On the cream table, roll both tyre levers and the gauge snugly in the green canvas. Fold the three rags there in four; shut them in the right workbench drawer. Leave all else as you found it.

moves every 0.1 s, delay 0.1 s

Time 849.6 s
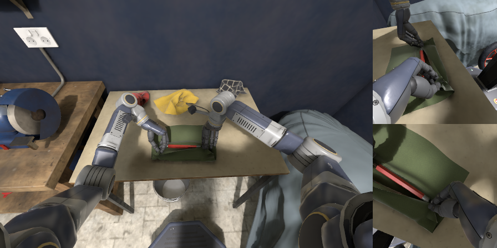C550 R518647338488578439496561579000t513548624i522548625m504554627r487547622l473549609e587600299 L467646334503585447400500495000t516458622i521443626m504445625r487449622l472448609e428619289 E497550

R501499487 L500499487e496505492 B512500500
R501499489 L500500488e495504493 B510500500
R501499491 L499500490e496503494 B509500500
R501500492 L500499491e497502496 B507500500
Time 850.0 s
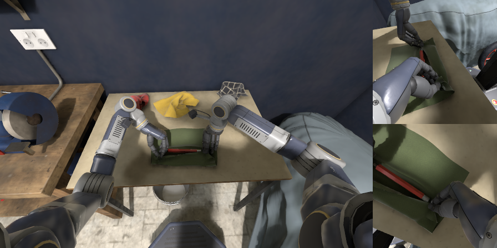C550 R519647333488578439496561579000t513548624i522548625m504554627r487547622l473549609e589601296 L467646329503585447400500494000t516458622i521443626m504445625r487449622l472448609e427622285 E497550

R501500494 L500499494 B505500500
R500499496 L499500496 B503500500
R500499498
L499499498
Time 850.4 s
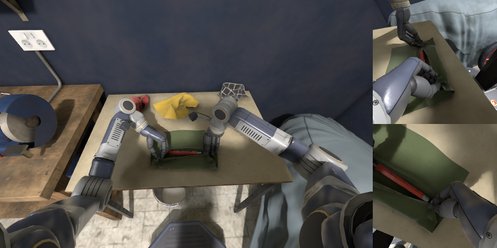C550 R519647331488578439496561579000t513548624i522548625m504554627r487547622l473549609e589602295 L467646327503585447400500495000t516458622i521443626m504445625r487449622l472448609e426622283 E497550

hold
hold
hold
R500495501 L499496501502500500500
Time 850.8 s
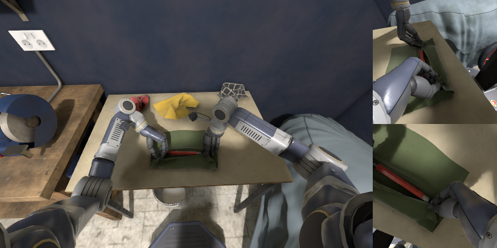C550 R519648331488578439496561579000t513548624i522548625m504554627r487547622l473549609e589602295 L467646327503585447400500494000t516458622i521443626m504445625r487449622l472448609e426622283 E497550

R501490502 L499492503504500500500e495496503
R501488503500499499500 L499491504505500500500e492495504
R501490504 L499491505505501500500e492495505
R500494507 L498494507e494493507
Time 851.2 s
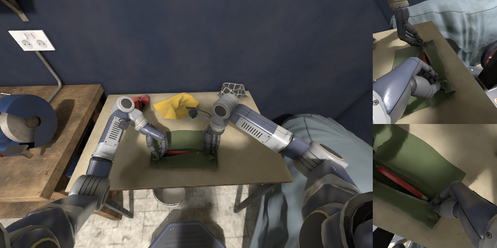C550 R519643333489578439496561579000t513548624i522548625m504554627r487547622l473549609e589599297 L467642329502588452400500495000t516458622i521443626m504445625r487449622l472448609e424621284 E497550

R500497509 L499497509501500500500e495491509
R500499511 L499499511e495489510
R500499511 L498499511e495489511
R499499512500500500500 L498499511t501485494r500501500
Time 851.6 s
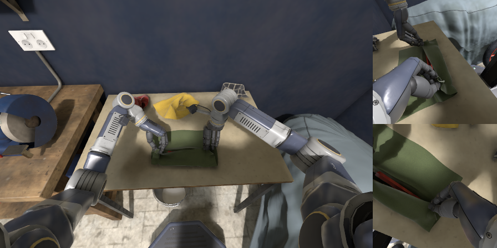C550 R519643337489578438496562579000t513548624i522548625m504554627r487547622l473549609e587598300 L467642334502588453400500495000t516456622i521442626m504449623r487449622l472448609e422617288 E497550

R499499511 L499499510
R500500506 L500499506
hold
Li499515495
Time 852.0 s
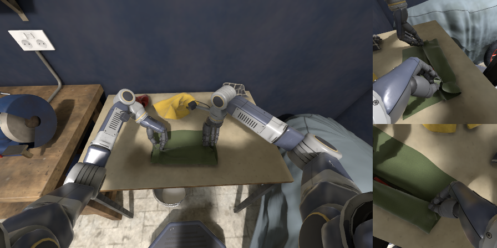C550 R519643340489578438496562579000t513548624i522548625m504554627r487547622l473549609e586597301 L467642337502588453400500495000t515455622i521442626m504449623r487450622l472448609e422615290 E497550

hold
R500499499 L499499499
Lm500502500l500501500
hold
Li499516494r500501500
R500500500 L500500500t502486494
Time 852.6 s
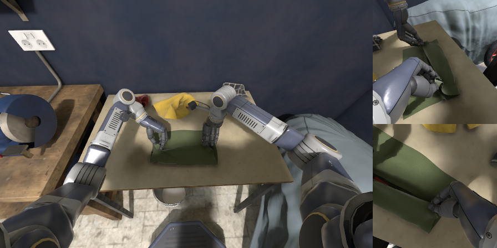C550 R519643340489578438496562579000t513548624i522548625m504554627r487547622l473549609e586597301 L467642337503588453400500495000t515455622i521442626m504449624r487451622l472449609e422615290 E497550

R501501502 L499501503m500502499
R501503505 L497502507
R501503506 L497502508
R501504506 L497502508
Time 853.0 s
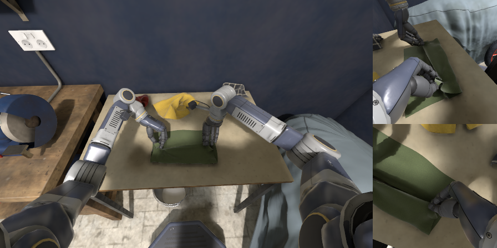C550 R519644343489578438496562579000t513548624i522548625m504554627r487547622l473549609e585597302 L466643340503588453400500495000t515454622i522441627m504449624r487451622l472449609e422613292 E497550

R501505504 L497504506
R502506502 L497506503
R502506501 L497506502
R502506501 L497505502
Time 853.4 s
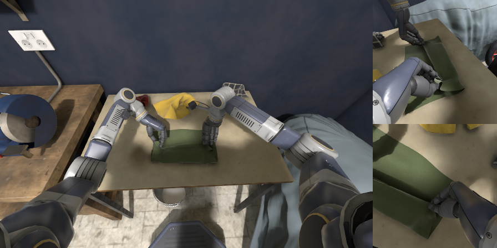C550 R519647344489578438496562579000t513548624i522548625m504554627r487547622l473549609e584598302 L465645342503588453400501495000t515453621i522441627m504449624r487451622l472449609e423612294 E497550

L498503501
hold
L498500499
hold
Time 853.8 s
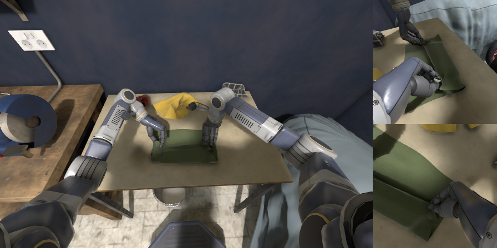C550 R519648344489578438496562579000t513548624i522548625m504554627r487547622l473549609e584598302 L465646343503588453400501495000t515453621i522441627m504449624r487451622l472449609e423612294 E497550

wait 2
R502499500
R502498500t504516494i498493497m500492496r500502500l499502500 L498499499t502492496i499514495m500500499r500498500l500498501
R502497500t503500498i499503500m500500497r500508500l498508501 Lt501504501i499504498m500493501r500492500l499493501
R502497500t502486501i500514502m500508499r500514500l499513501 L497499499t500516502i499495498m500488501r500487501l499488500
R502498501t503486500i500513501m500509499r500511500l500514500 L497499499t500519503i499493499m500487502r500483501l500486500
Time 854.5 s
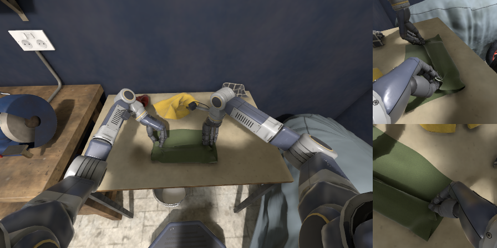C550 R519647344489578438496562579000t513548623i522550625m504556627r487552621l471553610e584598302 L465646343503588453400500495000t515455622i522441626m504445624r487447622l472445610e423612294 E497550

R501497501t503480501i499516501m500507498r500509500 L498498499t500516502i500491499m500491501r500489500
R499493503t501490500i499506499m500503499r500505500l501505499 L498493501t500507501i500495500l501493500
R499490506t500495500 L497488504i500499500
R499489508t500500501 L497487506
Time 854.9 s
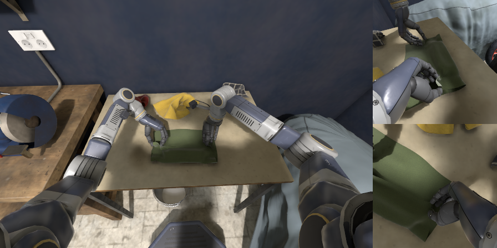C550 R520645346489578438496562579020t515529624i521564625m504564625r487563621l472565609e583596303 L464644343502588453400500495024t515473624i521433625m504434625r487433622l472432609e422610295 E497550

R499488508501500500500t500501500i500499500 L497487506501499500500
R500487503505500501500 L498488503504495501500
R500486499509500501500e510495497 L499488499507491501500
R500485497511501500500 L500488496509489501500
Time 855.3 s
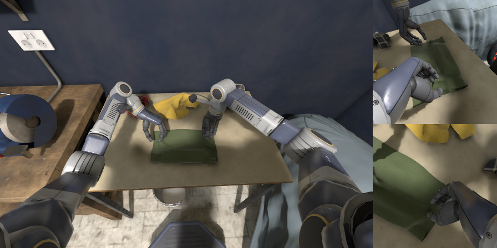C550 R520640348489581442496558582018t515530624i521563625m504564625r487564621l473565609e585594303 L463639346504590457401500490024t515473624i521434625m504434625r487433622l472431609e421611294 E497550

R500486497511501500500 L500489497508489501500
R500492498507500501500 L500493498505493501500
hold
hold
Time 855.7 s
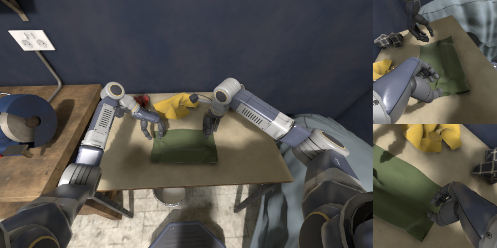C550 R520636349488588453496547588018t515530624i521563625m504564625r487564621l473565609e588593302 L463635346508594467403500477024t515473624i521434625m504434625r487433622l472431609e419615290 E497550

hold
R500500501502493501500t500495500i500505500m500505500r500505500l500505500 L500500501501501500500t500503500i500497500m500497500r500497500l500497500
R500500502504487502500t500494500i500506500m500506500r500506500l500506500 L500500503503502500500
R501501503505485503500 L500501504504502500500
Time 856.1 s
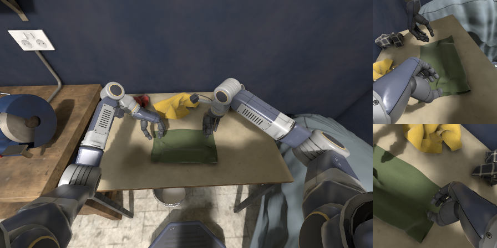C550 R520636349491588454489545589023t515528624i521566625m504566625r487566621l473568609e588594301 L463636346507594468402500478027t515474624i521432625m504433625r487432622l472430609e419614290 E497550

R501501504505484504500 L500501505504502500500
R501500504505484504500l500501500 L501501505504502500500
R501500504505484503500 L501501504504502500500
R500501504505484503500e503500498 L500501504503501500500
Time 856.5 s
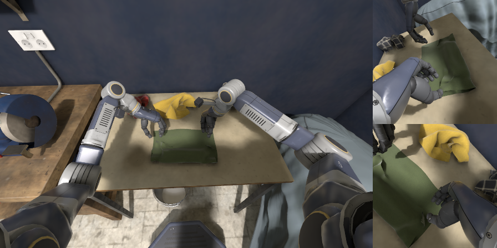C550 R520637352497592460463536586030t515524624i521569625m504570625r487570621l472571609e590595299 L463637349506596474402501482030t515476624i521431625m504431625r487430622l472428609e419614291 E497550

R500501504505485504500e503500497 L500501504503501500500
R501501504505485504500 L501501504504502500500
R501501503505484504500 L501501504504502500500
R501501503505484504500 L500501504504502500500
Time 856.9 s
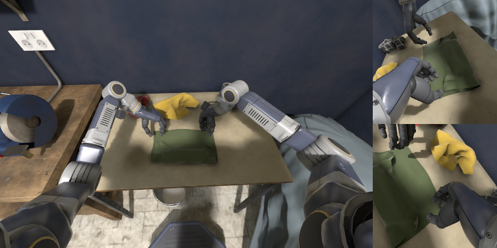C550 R521638354500594466444528578030t515524624i521569625m504570625r487570621l472572609e591596298 L463638351506597478401502484030t515476624i521431625m504431625r487430622l472428609e419613291 E497550

R501500504506485503500 L500500505504502500500
R500500503505485503500 L500501505504501500500
R501501503505484504500 L500501504503501500500
R501501503505484504500 L501501504503502500500
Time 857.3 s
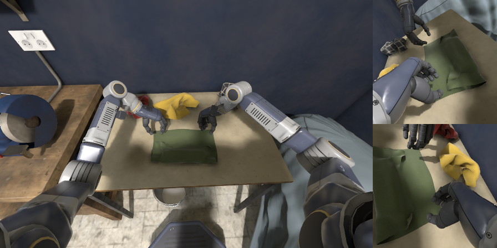C550 R521638356503597474426519564030t515524624i521569625m504570625r487570621l472572609e591597297 L463638354505598483401503486030t515476624i521431625m504431625r487430622l472428609e420613292 E497550

R501501503505484503500 L501500504504502500500
R501501503505484503500e498499503 L500501504504501500500
R501501503505484504500 L500501504504501500500
R501500504505485504500 L500501504504502501500
